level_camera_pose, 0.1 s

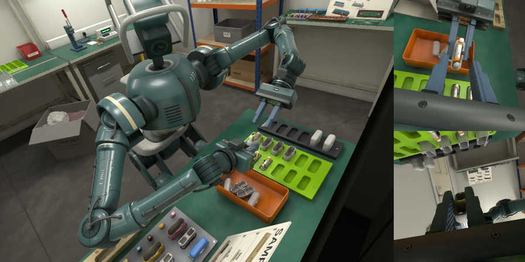R 97 505 509, 65 35 68, -72 1 69, 17. L 135 452 551, -58 53 -62, -72 2 69, 31. Base. Camera 643, -10 63 77, 99 15 0
R524626377565535568428501569017 L534613388442553438428502569031 B500500500

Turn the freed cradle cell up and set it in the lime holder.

R524626377565535568428501569000 L534613387442553438428502569028
